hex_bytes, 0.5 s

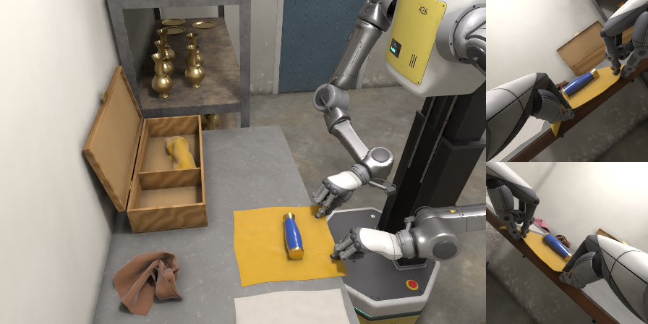R 222 733 699, -52 81 -27, -73 -58 -37, 0, tips 17 44 135, 17 60 137, 7 47 80, -11 44 71. L 241 733 551, -58 82 5, 81 58 -6, 0, tips 17 -45 136, 17 -61 137, 7 -47 80, -11 -43 71. Base. Camera 742, 0 61 79, 100 0 0

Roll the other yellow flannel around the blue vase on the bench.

7FE81E7E5800800800FFF80184F7D88157817D98007FF7D98007FE7D68037E27E3800800800FFF8047AD7DF80D8467D98007FF7C88007FF7D2800800800
